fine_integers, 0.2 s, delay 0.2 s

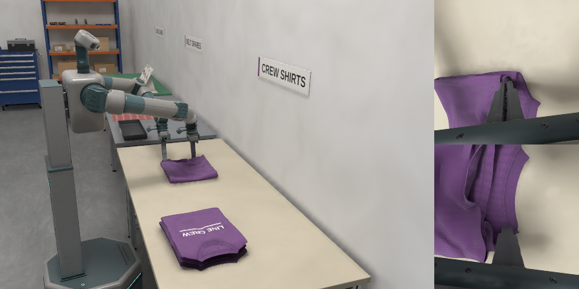R 688 34 815, 7 -1 -100, 17 98 0, 0. L 492 27 837, -8 -42 -90, 16 89 -43, 4. Base. Camera -252 -2199 1750, 42 85 -33, 90 -44 1
68772,3396,81536,2690,30608,-27,0,49220,2724,83694,-2729,-30109,6746,371,0,0,0

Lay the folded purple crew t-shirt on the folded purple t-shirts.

68793,3405,81408,2695,30601,-16,0,49261,3151,83819,-2703,-29598,8509,599,0,19,2
